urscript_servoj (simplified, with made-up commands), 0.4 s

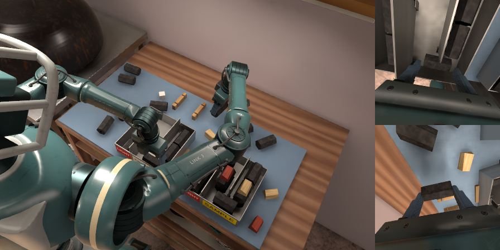R joints 76 37 -77 49 -91 79 -57, 616 -324 97, 8 19 -98, -92 39 0, 70. L joints 81 -12 -101 82 -98 80 -100, 336 -148 71, 0 0 -100, -27 -96 0, 80. Torso joints 460. Base. Camera -118 -409 944, 57 17 -80, 30 -95 1
right: servoj([1.3256, 0.6521, -1.3501, 0.8622, -1.5912, 1.3782, -0.9925])
right: rq_move(93)
left: servoj([1.4103, -0.2014, -1.7559, 1.4385, -1.7043, 1.3999, -1.7532])
left: rq_move(70)
set_torso([0.460])
set_base([0.000, 0.000, 0.0000])

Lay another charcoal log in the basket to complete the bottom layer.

right: servoj([1.3460, 0.7988, -1.3457, 1.3018, -1.5988, 1.4289, -0.7232])
right: rq_move(104)
left: servoj([1.5199, -0.0688, -1.6621, 1.5328, -1.6168, 1.4795, -1.8953])
left: rq_move(50)
